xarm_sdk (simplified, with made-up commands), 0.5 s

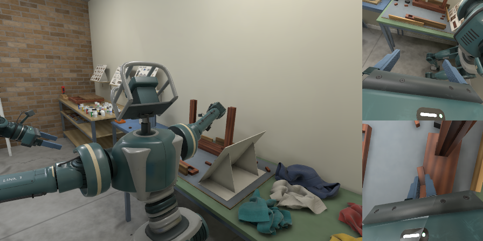R 362 -690 114, 47 19 -86, 37 -93 0, 15. L 362 258 281, -3 -86 -51, -100 4 -1, 110. Base. Camera -595 389 620, 71 -65 -26, -67 -74 3
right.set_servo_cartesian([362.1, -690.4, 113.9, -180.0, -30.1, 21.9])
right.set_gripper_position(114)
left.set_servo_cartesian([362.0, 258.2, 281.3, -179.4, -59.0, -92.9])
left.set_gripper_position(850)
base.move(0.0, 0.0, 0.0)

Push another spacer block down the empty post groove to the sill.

right.set_servo_cartesian([389.4, -729.8, 144.8, -180.1, -30.4, 0.9])
right.set_gripper_position(0)
left.set_servo_cartesian([362.1, 258.3, 281.2, -179.4, -59.0, -92.9])
base.move(0.2, 0.0, 0.0)
